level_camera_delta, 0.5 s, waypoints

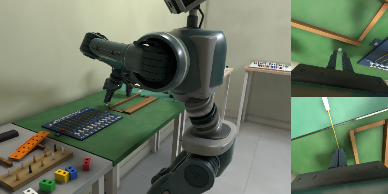R -86 434 1404, 0 100 1, 84 0 -54, 1. L -186 415 1226, -36 92 17, -42 0 -91, 18. Base. Camera 446, 1 30 95, 100 -4 0

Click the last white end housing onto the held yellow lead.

R500502500500500500499 L501505494528559533500 B500500500
